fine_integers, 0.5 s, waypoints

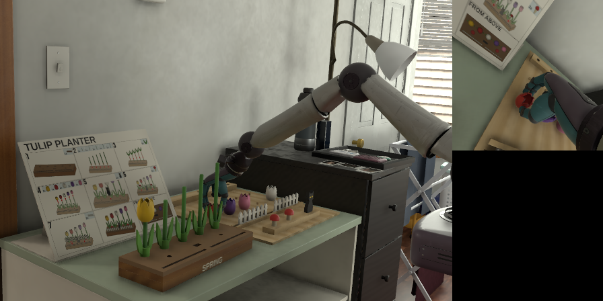R 768 37 44, 0 0 -100, 100 1 0, 29, tips 15 25 124, 24 69 125, 6 69 125, -10 40 63, -21 39 57. Base. Camera -197 1248 495, 60 -78 -17, -79 -61 5
76751,3694,4350,-22073,-22336,17,2906,1506,2484,12385,2391,6909,12519,582,6871,12489,-962,4031,6301,-2086,3900,5683,0,0,0

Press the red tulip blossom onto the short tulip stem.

76811,3642,5625,-22076,-22337,17,1407,1687,4785,11697,2222,5573,12131,565,5738,12086,-957,4036,5815,-2063,3936,5270,14,0,0
